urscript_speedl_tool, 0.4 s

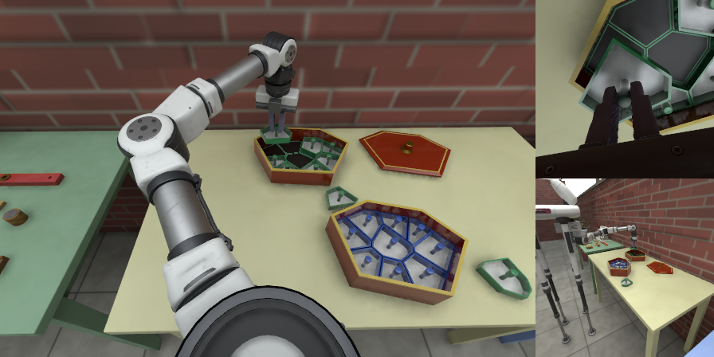R 27 458 589, 0 100 -1, 98 0 -22, 14. Base. Head 0 50. Camera 585, 0 76 65, 100 0 0

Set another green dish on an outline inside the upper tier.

speedl(in_tool([0.000, 0.000, 0.000, 0.00, 0.00, 0.00]), a=5)
rq_move(255)
set_base([-0.005, 0.032, 0.000])
set_head([0.00, 0.00])
